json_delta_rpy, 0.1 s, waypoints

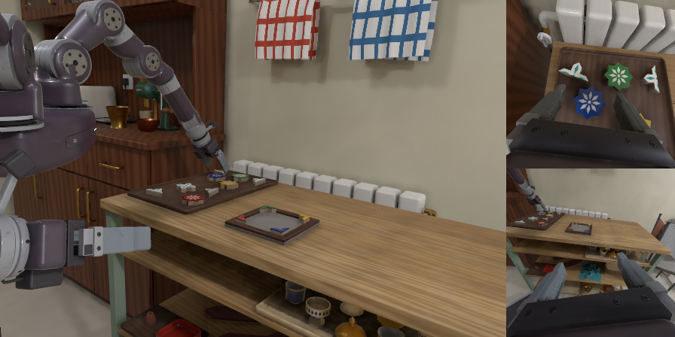R 247 -329 911, 70 66 -26, 71 -64 28, 94. L 481 586 808, 47 35 -81, 59 -81 0, 90. Base. Camera 327 -822 1120, 20 95 -22, 98 -20 4

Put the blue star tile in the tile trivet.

{"right": {"position": {"x": -0.2, "y": -0.4, "z": -0.7}}, "left": {"position": {"x": 1.2, "y": -2.1, "z": -22.4}, "rotation": {"roll": 0.0, "pitch": 0.0, "yaw": 0.4}}, "base": {"forward": 0.3, "left": 0.5, "turn_left": 0.0}}
